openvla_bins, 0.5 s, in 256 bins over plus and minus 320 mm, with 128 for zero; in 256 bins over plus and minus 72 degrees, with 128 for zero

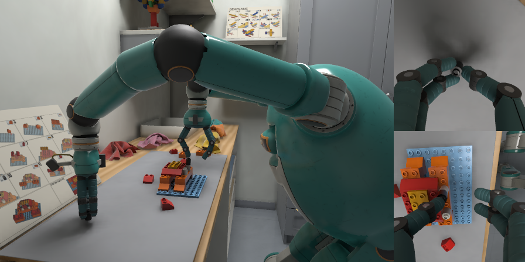R -1 74 932, -2 99 16, 99 4 -16, 39, tips 0 -29 145, 12 28 146, -12 28 146. L -257 188 672, 0 100 10, -35 -9 93, 3, tips 0 10 145, 12 -12 147, -12 -6 145. Base. Camera 338, 1 -99 -16

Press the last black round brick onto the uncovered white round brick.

128 135 129 128 128 128 80 128 128 128 128 128 128 128 128 128 128 120 127 128 128 128 0 128 128 128 128 129 128 128 127 129 128 128 128
